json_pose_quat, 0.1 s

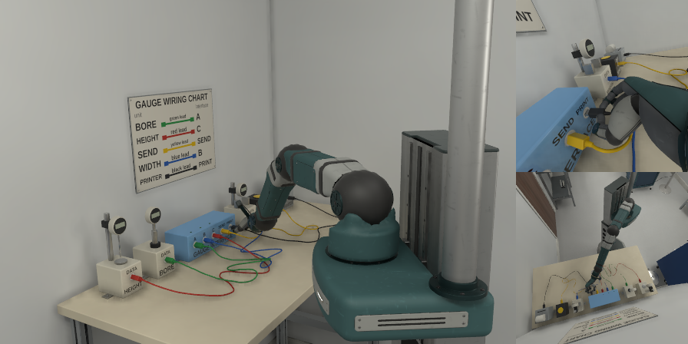R 330 -782 44, 71 -45 -54, -51 -86 3, 4, tips 15 33 106, 18 59 110, 6 46 62. Base. Camera 268 923 626, -1 -98 -22, -100 2 -3
{"arm": {"position": [0.330, -0.782, 0.044], "rotation": [0.142, 0.848, -0.227, 0.458], "gripper": 0.004, "thumb": [0.015, 0.033, 0.106], "index": [0.018, 0.059, 0.110], "middle": [0.006, 0.046, 0.062]}, "base": [0.000, 0.000, 0.000]}

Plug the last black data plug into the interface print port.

{"arm": {"position": [0.333, -0.781, 0.045], "gripper": 0.000, "thumb": [0.019, 0.055, 0.092], "index": [0.023, 0.035, 0.092], "middle": [0.006, 0.045, 0.062]}}
